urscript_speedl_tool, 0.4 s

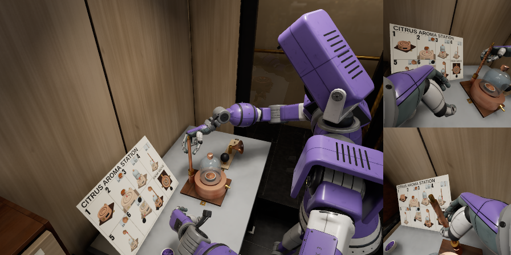R -44 688 837, -26 65 -72, -93 4 37, 23, tips 15 28 124, 23 67 125, 6 65 124, -10 42 58. L -42 735 529, 36 70 61, 87 0 -50, 44, tips 15 -17 124, 24 -76 125, 6 -76 125, -10 -40 66. Base. Camera 1749, -3 55 83, 100 5 0

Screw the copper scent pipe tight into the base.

speedl(in_tool([0.038, -0.002, -0.027, 0.06, -0.66, -0.23]), a=5) # right
rq_move(170) # right
set_thumb([0.000, 0.000, 0.000]) # right
set_index([0.000, 0.000, 0.000]) # right
set_middle([0.000, 0.000, 0.002]) # right
set_ring([0.000, -0.003, 0.011]) # right
speedl(in_tool([0.000, 0.000, 0.000, 0.00, 0.00, 0.00]), a=5) # left
rq_move(137) # left
set_thumb([0.000, 0.000, 0.000]) # left
set_index([0.000, 0.000, 0.000]) # left
set_middle([0.000, 0.000, 0.000]) # left
set_ring([0.000, 0.000, 0.000]) # left
set_base([0.000, 0.000, 0.000])
